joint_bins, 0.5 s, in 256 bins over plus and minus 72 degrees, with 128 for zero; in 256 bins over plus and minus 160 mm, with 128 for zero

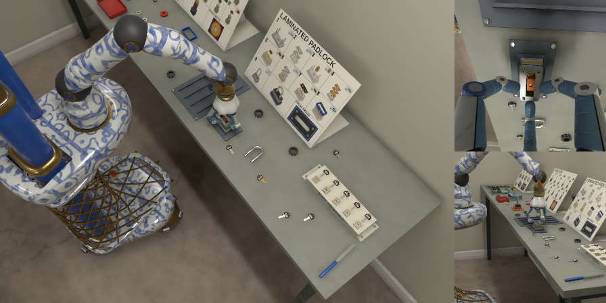R joints 58 39 12 98 -15 44 5, 366 -383 41, -4 -4 -100, 73 -68 0, 33, tips 0 -26 132, 21 12 132, -20 11 132. Torso joints 541. Base. Camera -271 -900 1285, 38 31 -87, 62 -78 0

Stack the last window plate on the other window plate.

128 128 128 129 128 127 128 65 128 126 128 131 132 129 126 129 129 128 128 128 128
